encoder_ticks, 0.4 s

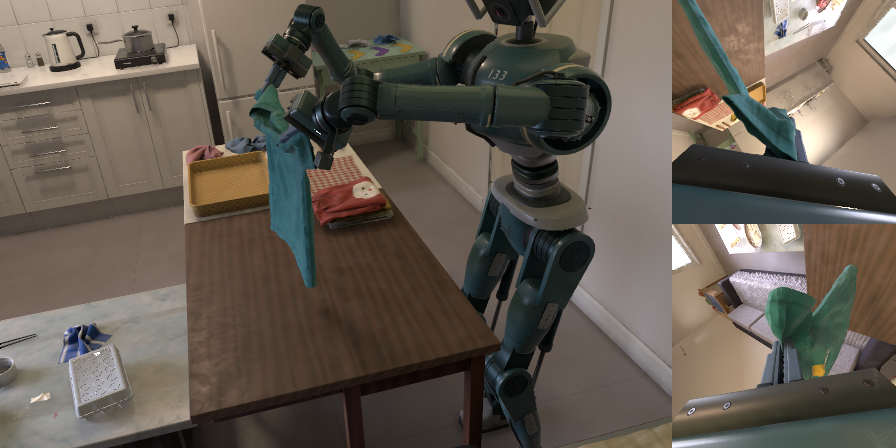R joints 75 27 -32 91 60 -90 -58, 607 -137 1284, 64 43 -64, -71 0 -70, 3. L joints 122 51 -116 78 -28 46 75, 612 208 1283, 48 -74 -47, 70 -1 71, 3. Torso joints 475. Base. Camera 733 1238 1656, -16 -86 -48, -97 23 -9
2902,2357,1683,3081,2731,1020,1391,3,3440,2633,728,2936,1733,2575,2900,3,475,0,0,2048

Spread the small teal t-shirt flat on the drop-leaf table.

2889,2350,1677,3010,2713,1089,1322,2,3385,2577,744,2863,1735,2551,2864,2,475,0,0,2048
